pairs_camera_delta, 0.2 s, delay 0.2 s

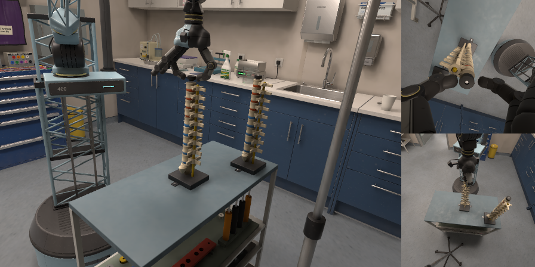R -34 -187 926, -6 93 36, -94 -17 29, 38, tips 0 -32 158, 30 125 156, 0 29 160, -30 125 157. Camera 557, 6 -93 -36

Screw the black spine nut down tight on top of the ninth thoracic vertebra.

position x=+0 y=+0 z=+0 rotation rx=+0.0 ry=-0.1 rz=-0.1 grip=-7 thumb thumb_x=+0 thumb_y=+5 thumb_z=+0 index index_x=+0 index_y=+0 index_z=+0 middle middle_x=+0 middle_y=-5 middle_z=+0 ring ring_x=+0 ring_y=+0 ring_z=+0
